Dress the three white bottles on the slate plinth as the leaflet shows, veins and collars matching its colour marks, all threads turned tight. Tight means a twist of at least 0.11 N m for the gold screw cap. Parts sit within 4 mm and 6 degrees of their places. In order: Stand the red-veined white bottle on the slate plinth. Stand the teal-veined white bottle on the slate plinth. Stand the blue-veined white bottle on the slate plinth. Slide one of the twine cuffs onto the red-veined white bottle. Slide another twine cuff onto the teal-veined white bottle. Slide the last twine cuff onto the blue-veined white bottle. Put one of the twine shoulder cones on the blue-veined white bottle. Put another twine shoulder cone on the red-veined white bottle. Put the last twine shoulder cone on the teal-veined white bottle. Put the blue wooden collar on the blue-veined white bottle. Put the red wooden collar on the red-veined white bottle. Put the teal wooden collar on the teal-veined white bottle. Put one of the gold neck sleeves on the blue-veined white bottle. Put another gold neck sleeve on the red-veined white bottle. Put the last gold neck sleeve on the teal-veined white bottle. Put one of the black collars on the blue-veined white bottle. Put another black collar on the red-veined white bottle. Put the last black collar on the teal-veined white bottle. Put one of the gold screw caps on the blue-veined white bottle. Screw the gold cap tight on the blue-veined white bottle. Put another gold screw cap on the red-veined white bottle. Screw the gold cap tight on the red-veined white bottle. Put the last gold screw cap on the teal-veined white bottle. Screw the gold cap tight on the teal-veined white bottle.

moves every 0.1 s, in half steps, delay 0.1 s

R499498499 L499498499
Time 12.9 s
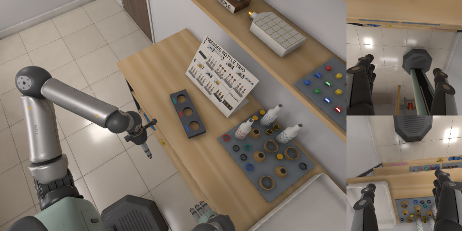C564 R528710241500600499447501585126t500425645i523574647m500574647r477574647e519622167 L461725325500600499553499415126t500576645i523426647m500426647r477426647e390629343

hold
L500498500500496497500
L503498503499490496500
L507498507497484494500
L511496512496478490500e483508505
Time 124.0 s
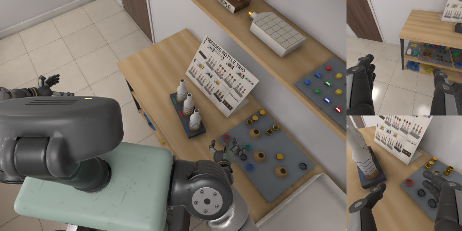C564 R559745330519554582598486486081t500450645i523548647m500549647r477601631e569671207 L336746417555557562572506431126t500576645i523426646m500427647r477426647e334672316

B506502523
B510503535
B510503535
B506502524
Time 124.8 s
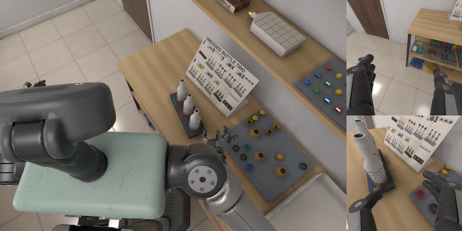C564 R550745344511554584599486496081t500450645i523548647m500549647r477601631e572671223 L319746408548557567578506438126t500576645i523426646m500427647r477426647e328672307

hold
hold
hold
hold
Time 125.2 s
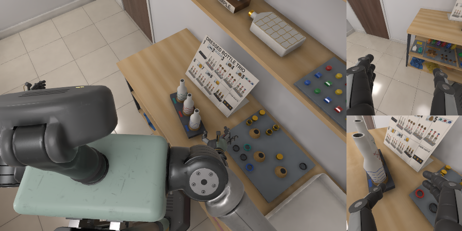C564 R550745344511554584599486496081t500450645i523548647m500549647r477601631e572671223 L320746408548557567578506438126t500576645i523426646m500427647r477426647e328672307

hold
hold
R501504499 L501502499
R501516499e500516500 L501514499e501516501
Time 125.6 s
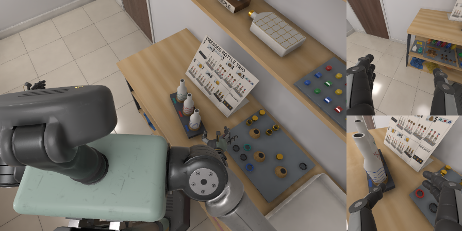C564 R550745344511554584599486496081t500450645i523548647m500549647r477601631e572671223 L320746408548557567578506438126t500576645i523426646m500427647r477426647e328672307

R501532499e500532500 L503530500e499534499
R501544499e500544500 L503544497e501544501
R501548499e499546501 L500544497e504542507
R500546497e497544500 L500544497e503542506
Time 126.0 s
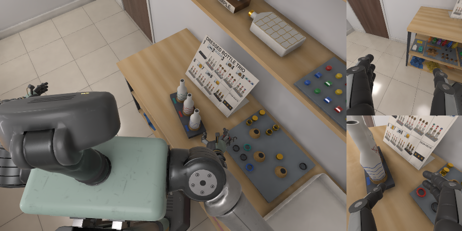C564 R550752344511554584599486496081t500450645i523548647m500549647r477601631e572678223 L320753408548557567578506438126t500576645i523426646m500427647r477426647e329678308

R501542499e500542500 L501540499e500540503
R501538499e500540500 L501536499e499540499
R501534499e503538500 L501532499e497540497
R503526497e504532499 L500524497e495538491
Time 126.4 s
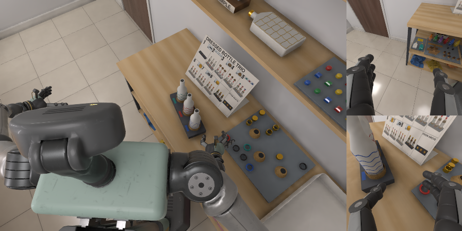C564 R550762344511554584599486496081t500450645i523548647m500549647r477601631e572687223 L320762408548557567578506438126t500576645i523426646m500427647r477426647e329687308

Re504518499 L500512497e496522493
R500502497
R500500497
hold
